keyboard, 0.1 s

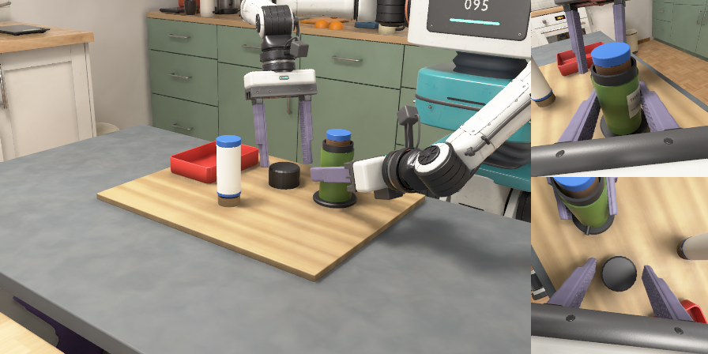R 44 367 1075, 9 95 -30, -95 0 -31, 75. L 125 366 1012, -51 31 81, 85 0 53, 57. Base. Camera 431, 0 35 94, 100 -1 0

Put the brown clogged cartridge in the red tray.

R> d7 r11 s4 k6 l2 L> x10
